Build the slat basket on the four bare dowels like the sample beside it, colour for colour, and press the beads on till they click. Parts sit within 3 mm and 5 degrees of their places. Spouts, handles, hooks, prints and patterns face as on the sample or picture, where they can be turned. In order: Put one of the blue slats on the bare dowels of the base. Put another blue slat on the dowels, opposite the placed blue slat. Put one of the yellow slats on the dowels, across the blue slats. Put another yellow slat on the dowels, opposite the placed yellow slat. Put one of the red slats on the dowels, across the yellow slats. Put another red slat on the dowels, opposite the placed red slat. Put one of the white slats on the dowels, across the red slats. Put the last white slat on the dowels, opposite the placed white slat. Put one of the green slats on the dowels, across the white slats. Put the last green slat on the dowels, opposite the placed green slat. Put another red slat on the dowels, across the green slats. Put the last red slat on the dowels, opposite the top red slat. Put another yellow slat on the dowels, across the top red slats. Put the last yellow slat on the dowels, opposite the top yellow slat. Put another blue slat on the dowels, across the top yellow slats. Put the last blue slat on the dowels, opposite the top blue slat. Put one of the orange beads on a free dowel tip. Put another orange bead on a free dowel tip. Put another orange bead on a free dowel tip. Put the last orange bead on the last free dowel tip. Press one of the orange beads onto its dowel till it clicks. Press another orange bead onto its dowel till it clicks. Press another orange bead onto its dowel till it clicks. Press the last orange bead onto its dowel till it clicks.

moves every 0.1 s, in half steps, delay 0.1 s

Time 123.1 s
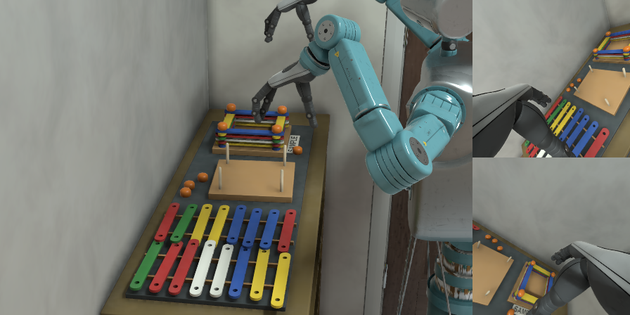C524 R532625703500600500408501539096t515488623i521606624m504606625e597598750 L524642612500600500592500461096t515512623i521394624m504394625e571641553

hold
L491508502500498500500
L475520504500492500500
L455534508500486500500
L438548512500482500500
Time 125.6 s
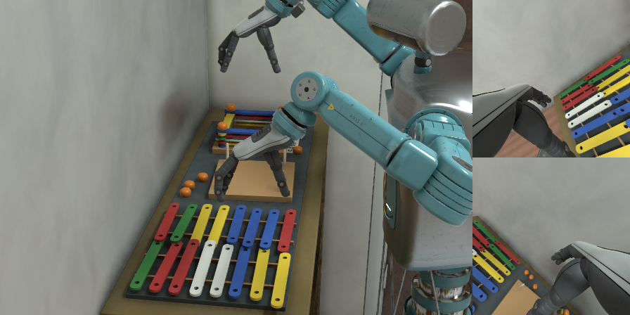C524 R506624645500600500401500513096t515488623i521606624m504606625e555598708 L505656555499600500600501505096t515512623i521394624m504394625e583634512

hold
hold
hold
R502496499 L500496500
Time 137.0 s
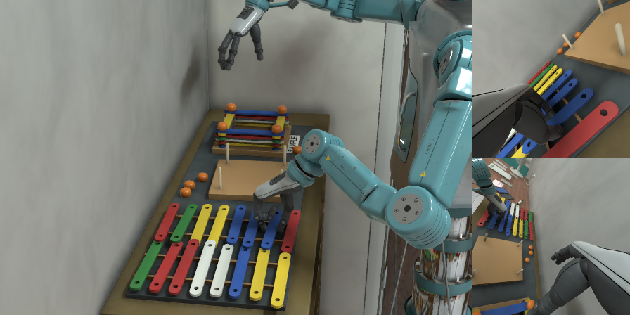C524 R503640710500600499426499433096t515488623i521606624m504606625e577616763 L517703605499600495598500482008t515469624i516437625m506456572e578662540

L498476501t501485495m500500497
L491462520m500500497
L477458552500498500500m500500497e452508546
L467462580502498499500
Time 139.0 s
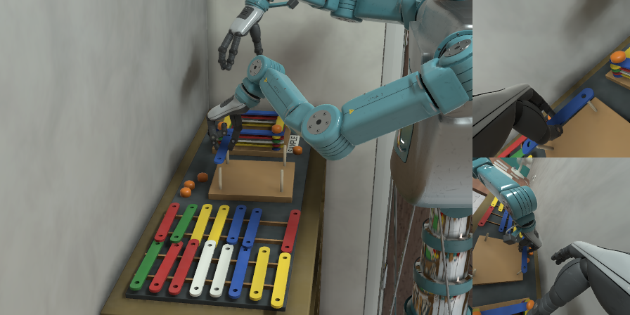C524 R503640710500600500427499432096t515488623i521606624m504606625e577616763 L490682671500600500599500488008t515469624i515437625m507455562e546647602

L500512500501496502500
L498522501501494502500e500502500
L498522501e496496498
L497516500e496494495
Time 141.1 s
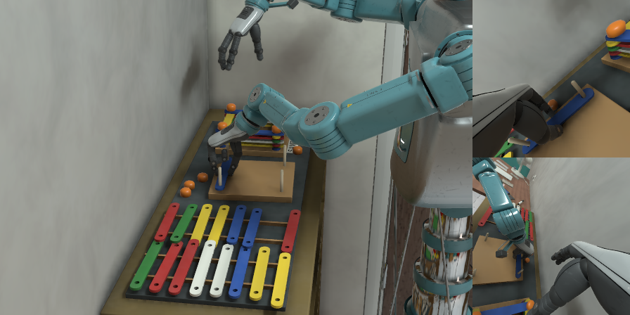C524 R503640710500600500427499432096t515488623i521606624m504606625e577616763 L490700671499600500600501490009t515469624i515437625m507455562e544645601

Lt500501500i500499500
Lt500502500i500498500
Lt500502500i500498500
Lt500502500i500497500
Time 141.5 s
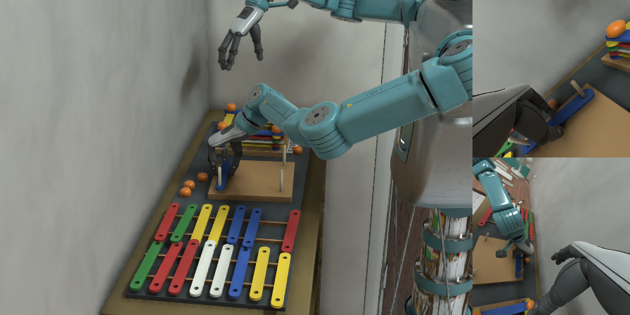C524 R503640710500600500427499432096t515488623i521606624m504606625e577616763 L490700671499600500600501490012t515472624i515435625m507455562e544645601

hold
L500496500i500498500
L501480494i500498500
L505458483t500501500i500499500m500501503
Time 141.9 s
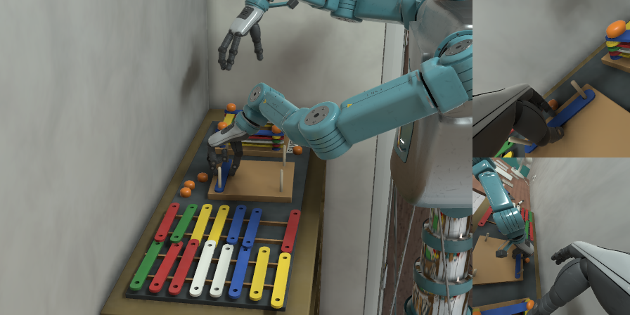C524 R503640710500600500427499432096t515488623i521606624m504606625e577616763 L490698671499600500600501490014t515473624i515432625m507455562e544644600

L512442457499500498500m500501506
L519436431497502500500t500502500
L524444412497504500500m500500506
L526458405m500500502e495490399
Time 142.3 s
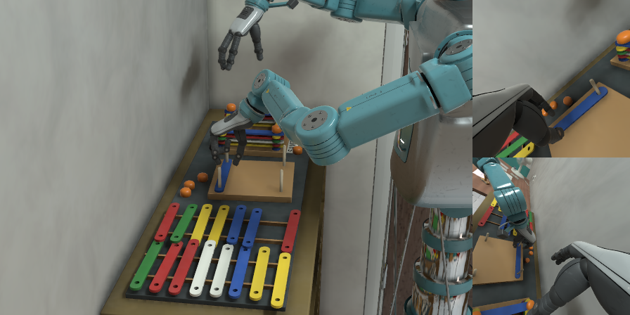C524 R503640710500600499427499432096t515488623i521606624m504606625e577616763 L493686658499600500599501489015t515474624i515432625m507456569e541643585

L528488401496502498500m500500502
L529516399496502498500m500500502
L530532397496502498500
L530534397497504500500m500500502
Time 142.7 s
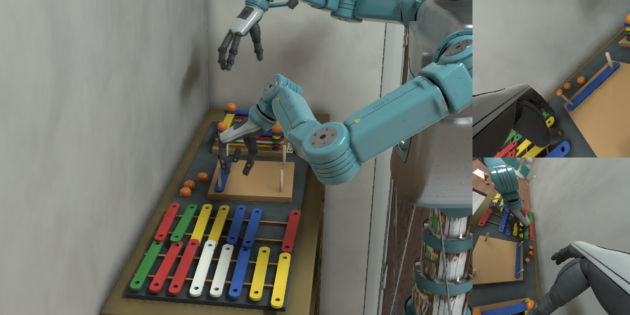C524 R503640710500600499427499432096t515488623i521606624m504606625e577616763 L499687636499600497599500487016t515475624i515432625m507456571e545644563

L528534398m500500502e542498402
L528534401497502500500m500500502e546490407
L527532409496502498500m500500502
L524530419
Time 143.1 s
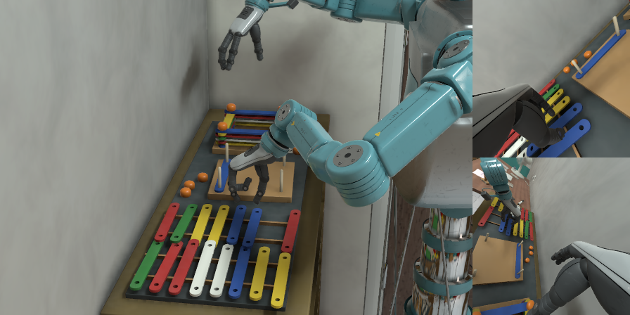C524 R503640710500600499427499432096t515488623i521606624m504606625e577616763 L505694615499600496599500485016t515475624i515432625m507457573e554643544

L516528443499502498500
L508522468
L503512487
hold
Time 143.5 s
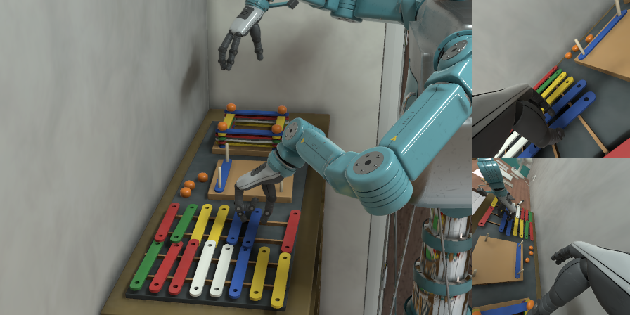C524 R503640710500600500427499432096t515488623i521606624m504606625e577616763 L507698606500600495599500484016t515475624i515432625m507457574e559642537

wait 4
L500500503
hold
hold
hold
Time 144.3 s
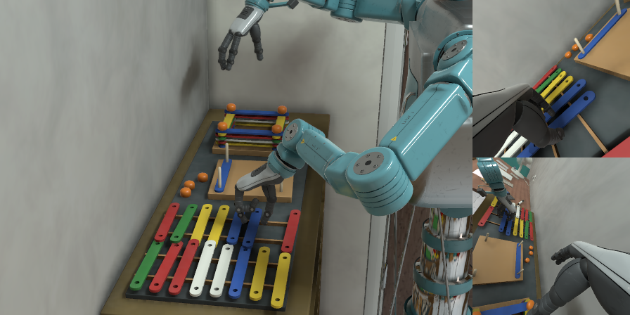C524 R503640710500600500427499432096t515488623i521606624m504606625e577616763 L507698607500600495599500484016t515475624i515432625m507457574e559643537

L500510500498500501500
L500518500
L501516502
L500508500
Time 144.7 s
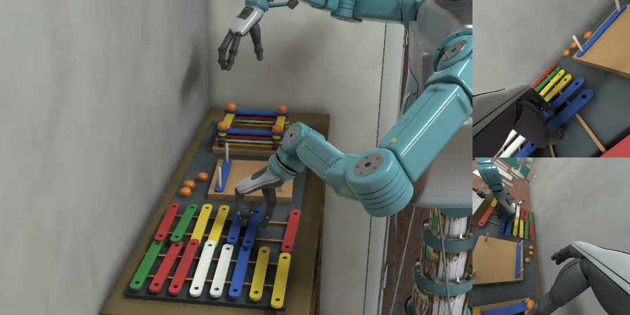C524 R503640710500600500427500432096t515488623i521606624m504606625e577616763 L507701607499600494599500484016t515475624i515432625m507457574e560644538

L507504499
L513502497
L513500497
L507500499
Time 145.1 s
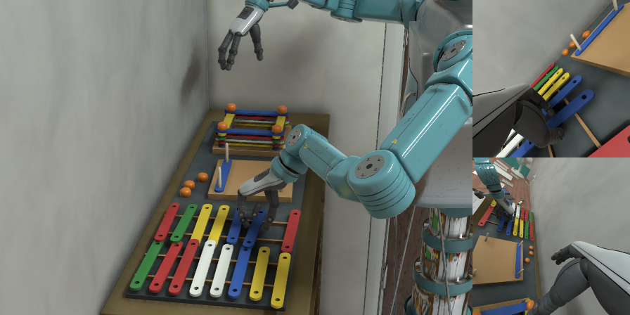C524 R503640710500600500427499432096t515488623i521606624m504606625e577616763 L509702606499600494599500484016t515475624i515432625m507457574e561644537

L498502501
L493504501
L493506501
L496506501
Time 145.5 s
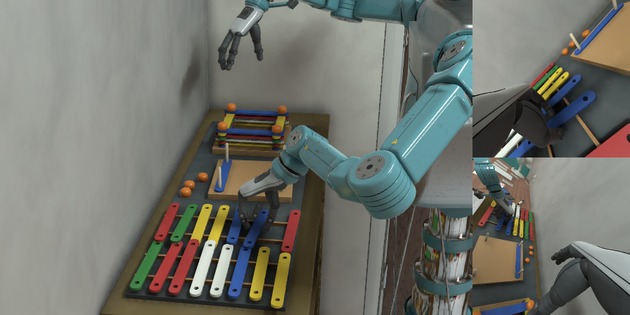C524 R503640710500600500427500432096t515488623i521606624m504606625e577616763 L508702607499600494599500484016t515475624i515432625m507457574e560644537

hold
hold
hold
L502500499500510500500t501496500i500504500
L503500497503518500500
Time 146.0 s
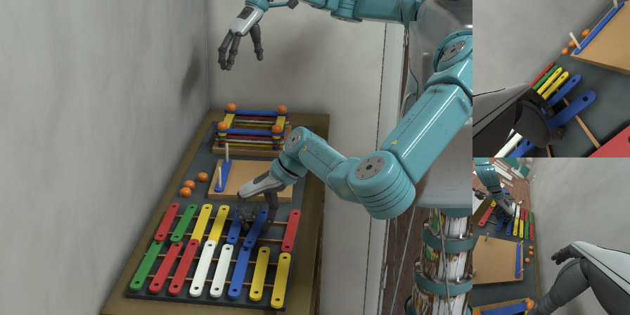C524 R503640710500600500427499432096t515488623i521606624m504606625e577616763 L508703607499600495599500484016t515475624i515432625m507457574e561644537

L503500497503514500500i500504500
Lt500497500i500504500
Lt500497500i500504500
L498498501t500499500i500502500
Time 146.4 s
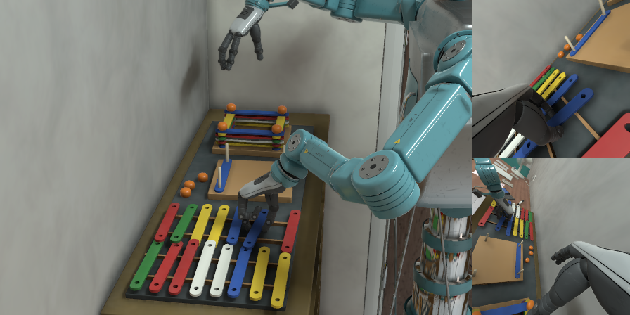C524 R503640710500600500427499432096t515488623i521606624m504606625e577616763 L509703606499600496597500476010t515471624i515436625m507457574e562643535

L500484500t500494498i501507498m500500498
L502468506t501488497i502512496m500500497
L508454529500498500500t501486496i502514495m500500497e477488513
L514446556500496500500t501485496i502514496m500500497
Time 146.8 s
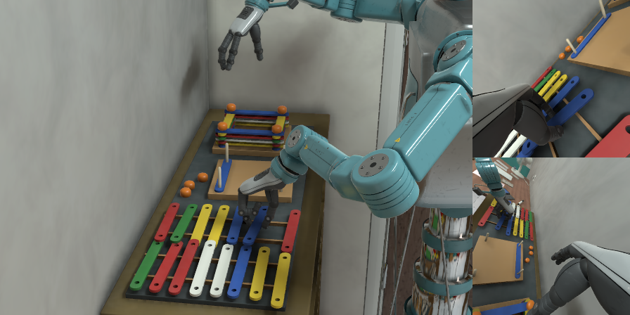C524 R503640710500600500427500432096t515488623i521606624m504606625e577616763 L509698607499600496597500476008t515470624i515438625m507456572e559642536

L520446576500496500500i502514496m500500497
L525450588502494499500m500500497
L527458594502494499500m500500497
L528468595502494499500e458516591
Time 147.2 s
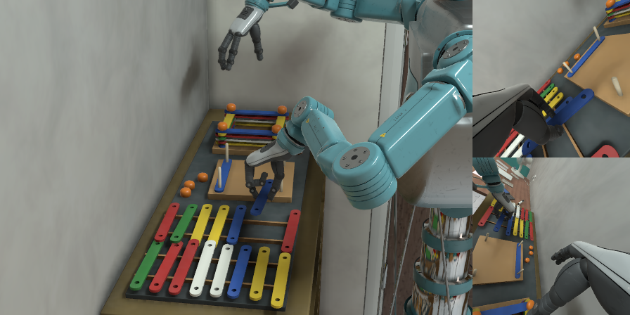C524 R503640710500600500427500432096t515488623i521606624m504606625e577616763 L514687624499600497598500480008t515470624i515438625m507456568e551645550

L528476598503494500500m500500497e463514597
L528482601503492500500e470514603
L528486601503492500500m500500497e480512609
L529488600502494499500e488508607
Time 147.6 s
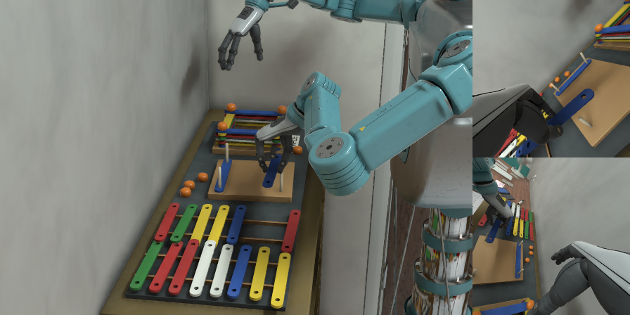C524 R503640710500600500427500432096t515488623i521606624m504606625e577616763 L520682645499600498599500485008t515470624i515438625m507456565e544647573

L527490594502494499500e495506599
L524490584503496500500m499499499e501502587
L518496560503496500500e503502562
L510502535
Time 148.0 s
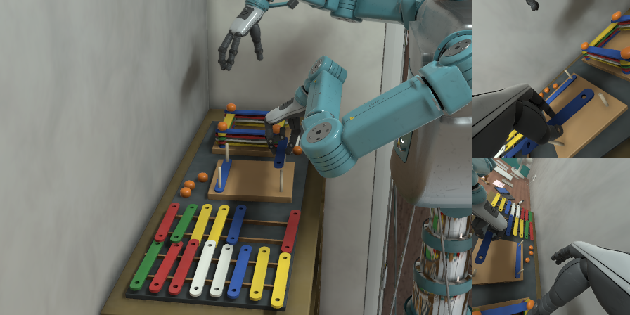C524 R503640710500600500427500432096t515488623i521606624m504606625e577616763 L526680664500600500599500489008t515470624i515438625m506456563e544648591

L504502515
L501500504
hold
hold
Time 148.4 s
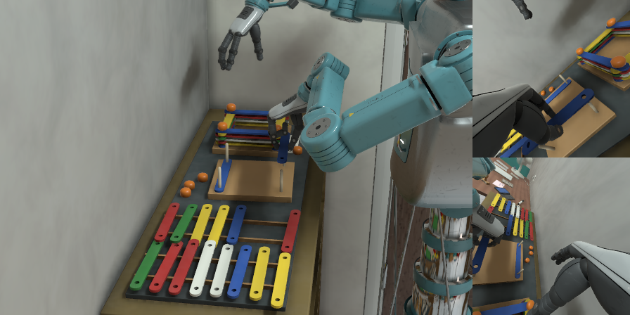C524 R503640710500600500427500432096t515488623i521606624m504606625e577616763 L527681667500600500599500490008t515470624i515438625m506455563e545648593

L500520500501500502500
L498536501501498504500
L498532501501498504500
L500520500
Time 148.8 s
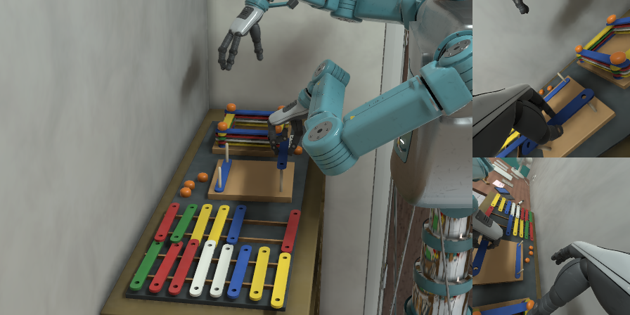C524 R503640710500600500427500432096t515488623i521606624m504606625e577616763 L527686668498600501600502490008t515470624i515438625m506455563e546651593

L499514498
L499512498
hold
hold
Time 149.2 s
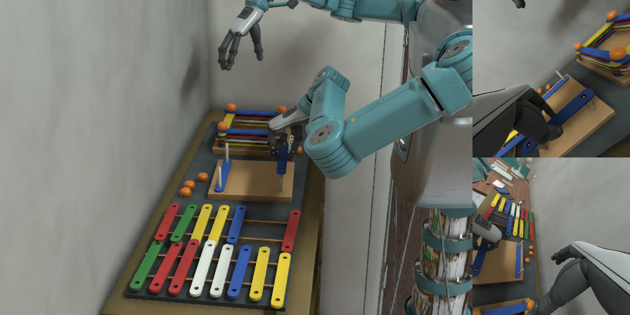C524 R503640710500600500427500432096t515488623i521606624m504606625e577616763 L526688667498600501600503490008t515470624i515438625m506455563e547652592

hold
L500518500
L500536500
L500544500
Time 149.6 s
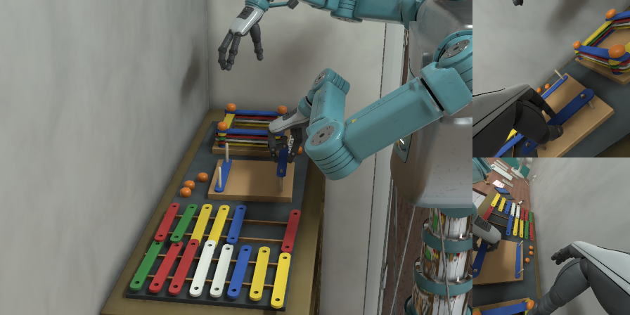C524 R503640710500600500427500432096t515488623i521606624m504606625e577616763 L526692667498600501600502490008t515470624i515438625m506455563e548653592

L500540500e507510497
L502534499e505506496
L500524500
L500514500
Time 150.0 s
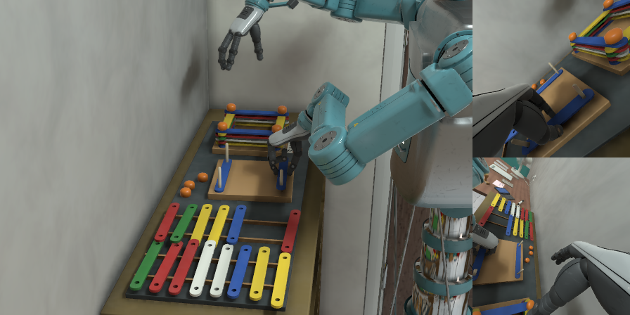C524 R503640710500600500427499432096t515488623i521606624m504606625e577616763 L527699667497600501600503490008t515470624i515438625m506455563e549655591

hold
hold
Lt502489497i502511497
Lt500496499i500504499
Lt500501500i500499500
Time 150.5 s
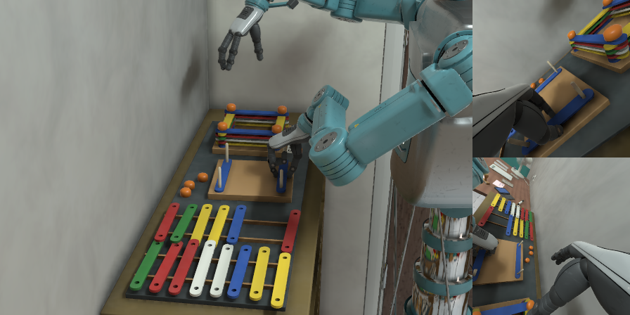C524 R503640710500600500427500432096t515488623i521606624m504606625e577616763 L526700667498600501600503490009t515470624i515437625m506455563e549655591

Lt500501500i500499500
Lt500502500i500498500
Lt500503500i500498500
Lt500504500i500497500
Lt500503500
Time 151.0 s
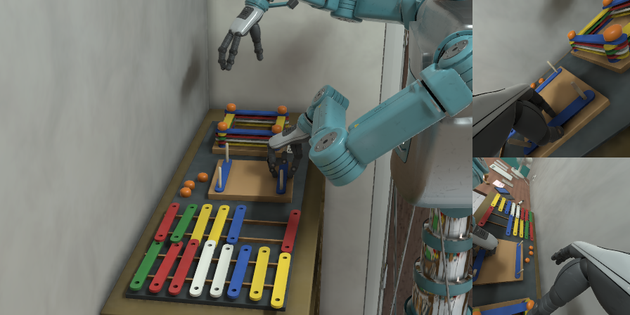C524 R503640710500600500427500432096t515488623i521606624m504606625e577616763 L527700667498600501600503490014t515474624i515434626m506455563e549655591

hold
hold
L500498500m500500501
L501480494m500501505
L499460483i500499500m500502507
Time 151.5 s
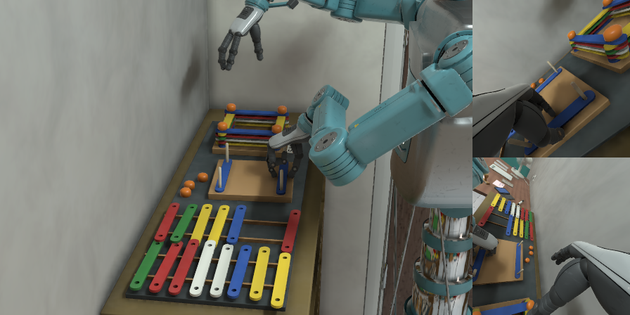C524 R503640710500600500427499432096t515488623i521606624m504606625e577616763 L527698667498600501600503490016t515475624i515432626m506456565e549655591

L498448456m500500505
L495444427500502500500m500500503
L496452408499502498500m500500502e488478415
L496464403m500500502e494476407
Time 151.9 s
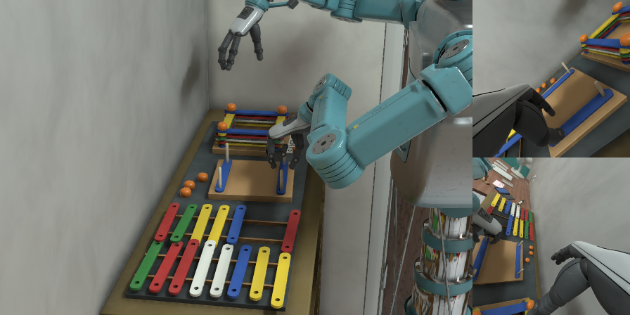C524 R503640710500600500427499432096t515488623i521606624m504606625e577616763 L526687653498600501599502490016t515475624i515431626m506457570e546651578

L495484401499502498500m500500502
L494504397m500500502
L494514394m500500502
L496516396499502498500m500500502e539476392
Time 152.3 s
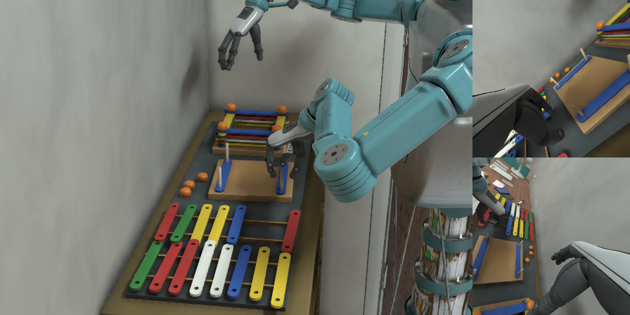C524 R503640710500600499427499432096t515488623i521606624m504606625e577616763 L524686631498600501599502488016t515475624i515431626m506457572e550648555

L496516396e546466394
L496514396m500499502e555462399
L496514396e562456404
L496516396500502500500
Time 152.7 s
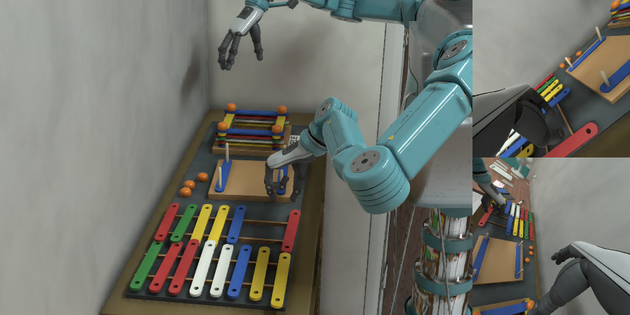C524 R503640710500600499427499432096t515488623i521606624m504606625e577616763 L523689609499600500599501488016t515475624i515431626m506457574e561640533

L494516397
L494516397499502498500
L494514394
L494514394
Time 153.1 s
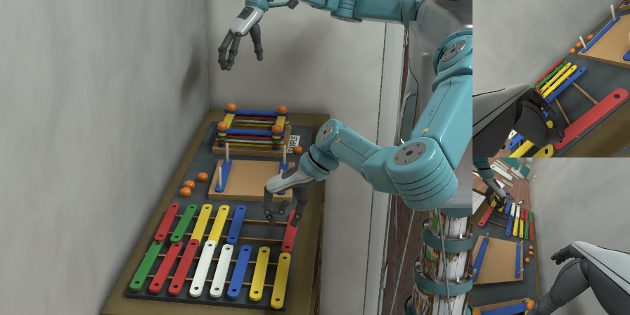C524 R503640710500600499427499432096t515488623i521606624m504606625e577616763 L522693587499600500599501486017t515475624i515431626m506456574e576628518

L496514396500502500500
L494514397
L495514404
L496516416
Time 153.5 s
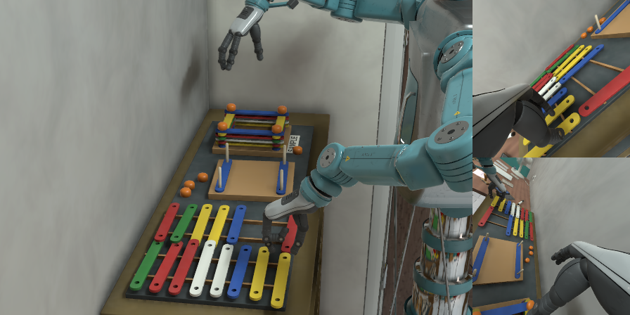C524 R503640710500600499427499432096t515488623i521606624m504606625e577616763 L520696565499600500599501485017t515475624i515431626m506456574e588616511

L496518441
L496516467500502500500
L500510487
L502504496
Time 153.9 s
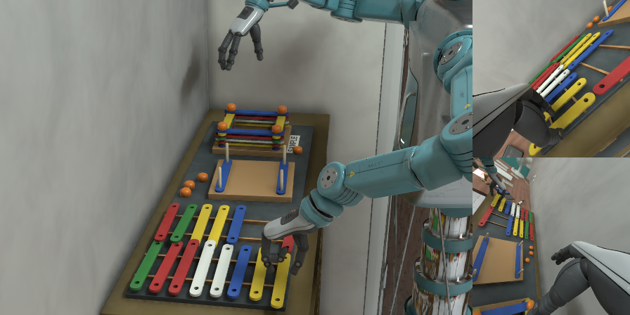C524 R503640710500600500427500432096t515488623i521606624m504606625e577616763 L520699556499600500599501484017t515475624i515431626m506456574e591614510

hold
hold
L500510503
L500520503499500498500
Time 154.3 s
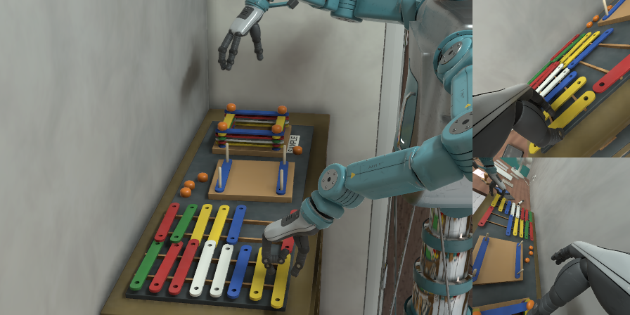C524 R503640710500600500427499432096t515488623i521606624m504606625e577616763 L520700556499600500599501484017t515475624i515431626m506456574e591614510

L501518502
L501510502
hold
hold
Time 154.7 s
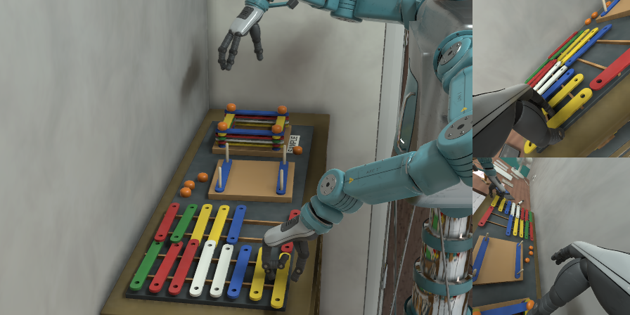C524 R503640710500600500427499432096t515488623i521606624m504606625e577616763 L520702557500600499599500484017t515475624i515431626m506456574e590616510

L502500499
hold
L500502500
L496504501
L496504501
L496504501
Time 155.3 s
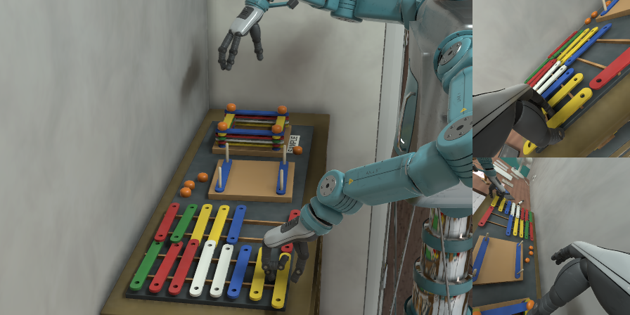C524 R503640710500600500427500432096t515488623i521606624m504606625e577616763 L520703557500600499599500484017t515475624i515431626m506456574e589616510

hold
L500502500
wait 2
Lt500498500i500504499
Lt500496500i500506499
Li500505500
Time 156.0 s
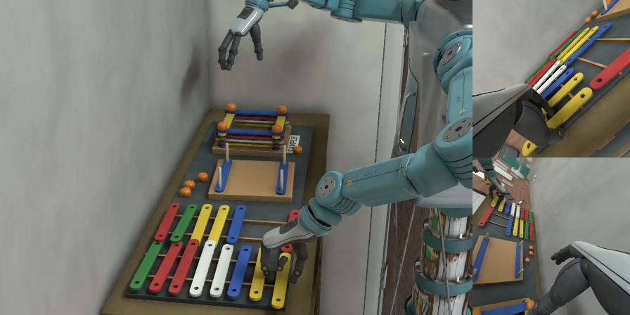C524 R503640710500600500427499432096t515488623i521606624m504606625e577616763 L519703557500600499599500484015t515474624i515433625m506456574e589617510

Lt500496500i500504500
Lt500497500i500504500
Lt500499500i500502500
Lt501493498i501507498m500500498
Lt501487496i502513495m500500497
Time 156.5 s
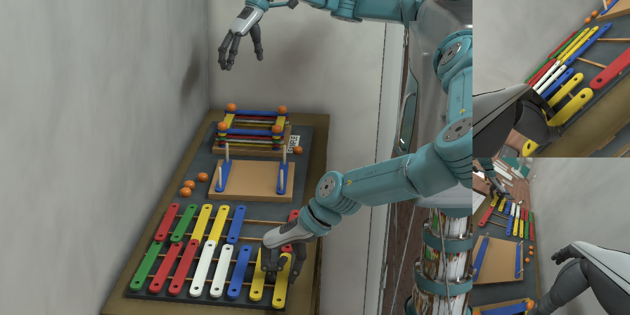C524 R503640710500600500427499432096t515488623i521606624m504606625e577616763 L519703557500600499599500484010t515472624i515436626m506456575e589617510

L500498500t501485496i502515495m500500497
L500484500t501485496m500500497
L499468506500502500500m500500497
L495462529500512500500m500500497
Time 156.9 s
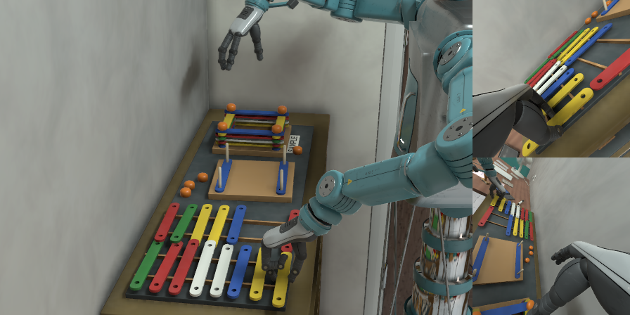C524 R503640710500600500427500432096t515488623i521606624m504606625e577616763 L519701557500600499599500484008t515470624i515438625m506456571e590615510

L491466556500524500500m500500497
L488474571502534499500
L487482577502536499500m500500497
L487486580500536500500
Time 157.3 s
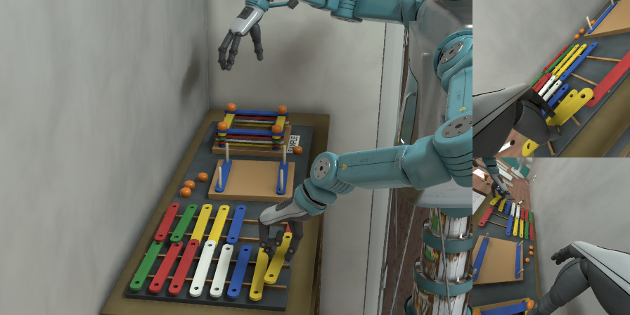C524 R503640710500600500427500432096t515488623i521606624m504606625e577616763 L518695569500600500594499466008t515470624i515438625m506456568e585618512

L487486583501538502500m500500497e454522519
L486486581501538502500e451518522
L486484581500536500500m500500497e449520526
L488486581502536499500e448526531
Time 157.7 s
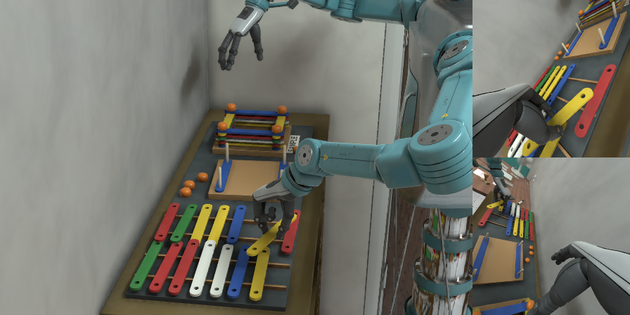C524 R503640710500600500427500432096t515488623i521606624m504606625e577616763 L515692586500600500581500441008t515470624i515438625m507456564e575623517

L487484580502538499500
L487486580500538500500
L487486580500536500500
L487486580500536500500
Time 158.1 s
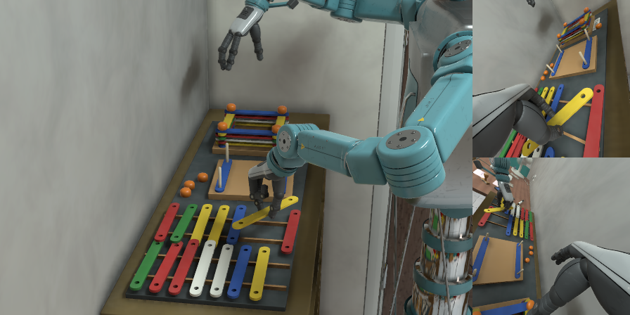C524 R503640710500600500427500432096t515488623i521606624m504606625e577616763 L513688603500600500562500421008t515470624i515438625m507456563e563628525

L487484580501536502500
L487484580501536502500
L487486580500538500500
L487486580500538500500
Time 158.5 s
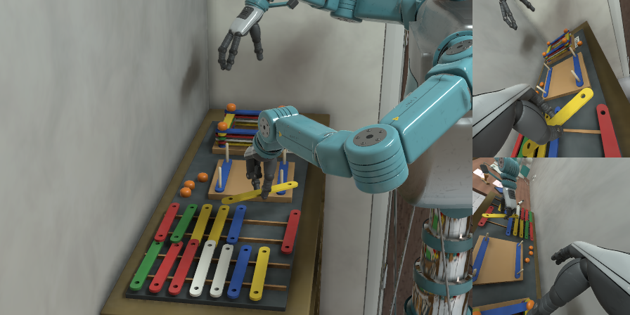C524 R503640710500600500427500432096t515488623i521606624m504606625e577616763 L510685621500600500539500408008t515470624i515438625m507456563e552630538

L487486580500536500500
L487484580500536500500e452496574
L487484580501536502500
L488488574501534502500
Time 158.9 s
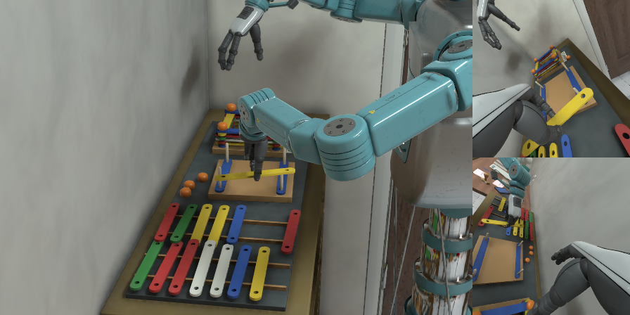C524 R503640710500600500427500432096t515488623i521606624m504606625e577616763 L508682638500600500512500401008t515470624i515438625m507456563e542630554

L490490564500530500500
L494494546500522500500
L495500529500514500500
L498502514
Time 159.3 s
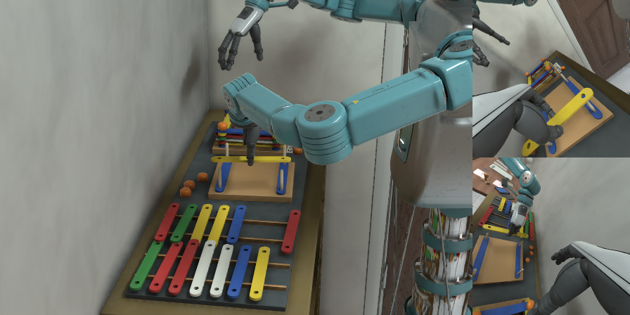C524 R503640710500600500427500432096t515488623i521606624m504606625e577616763 L506680650500600500492500400008t515470624i515438625m507456563e538631566

hold
hold
hold
hold
L499502498
